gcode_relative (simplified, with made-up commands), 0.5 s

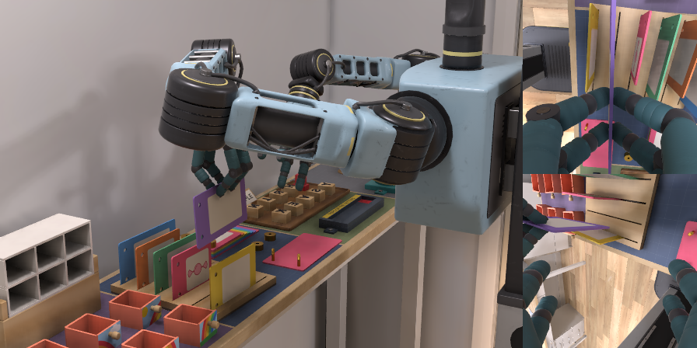R 380 -6 1018, -6 67 -74, 7 -74 -67, 102, tips 19 -60 131, 19 59 131, -19 59 131, -19 -59 131. L 414 143 1018, -5 0 -100, 100 5 -5, 0, tips 19 7 128, 19 -5 128, -19 -5 128, -19 6 128. Base. Camera -336 1298 1455, 48 -83 -29, -87 -50 -1

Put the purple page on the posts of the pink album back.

T1 G91 G1 X0.0 Y0.0 Z0.0 A0.0 B0.0 C0.0 S103.1
T2 G91 G1 X5.7 Y-17.0 Z11.0 A-1.7 B13.7 C28.2 S0.0
